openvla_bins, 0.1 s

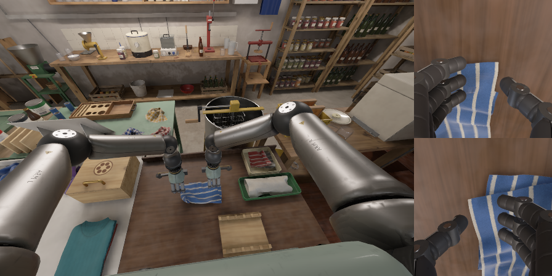R 32 239 781, 1 71 70, 12 69 -71, 35, tips 0 -27 145, 23 25 146, 0 25 147, -23 25 147. L -149 255 755, 0 72 70, -10 -69 72, 40, tips 0 30 145, 23 -28 147, 0 -28 147, -23 -28 147. Base. Camera 777, 0 -69 -73

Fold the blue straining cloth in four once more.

128 129 129 129 128 128 71 128 128 128 128 128 128 128 128 128 128 128 128 130 130 130 128 128 128 81 128 128 128 128 128 128 128 128 128 128 128 128 128 128 128
